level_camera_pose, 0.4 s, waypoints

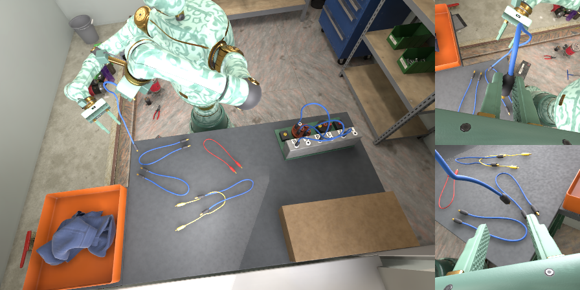R -534 804 518, 63 54 -56, -66 0 -75, 50. L -312 496 444, -61 76 22, 34 0 94, 14. Base. Camera 1028, -6 89 45, 100 7 0
R367701379563554444434500425050 L422624361439576522534500594014 B500500500

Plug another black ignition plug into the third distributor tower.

L422624361439576522534500594000
